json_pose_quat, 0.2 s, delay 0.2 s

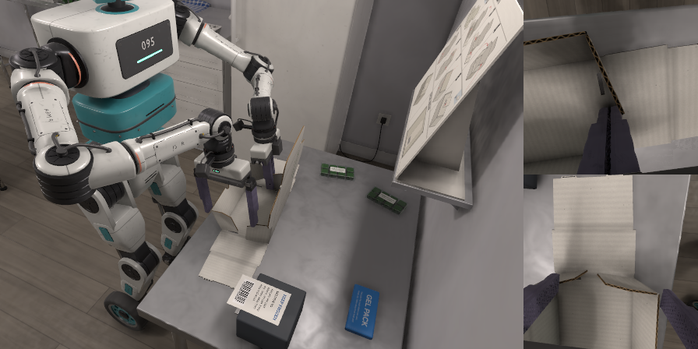R 461 -142 78, 15 -1 -99, -99 4 -15, 128. L 484 75 19, 17 1 -98, -8 100 0, 2. Base. Camera 770 -697 741, -29 71 -64, 91 42 5
{"right": {"position": [0.461, -0.142, 0.078], "rotation": [0.051, -0.689, 0.721, -0.055], "gripper": 0.128}, "left": {"position": [0.484, 0.075, 0.019], "rotation": [0.087, -0.041, 0.995, 0.002], "gripper": 0.002}, "base": [0.000, 0.000, 0.000]}

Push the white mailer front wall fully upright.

{"right": {"position": [0.464, -0.144, 0.068], "rotation": [0.039, -0.699, 0.713, -0.037]}, "left": {"rotation": [0.088, -0.041, 0.995, 0.003], "gripper": 0.000}}
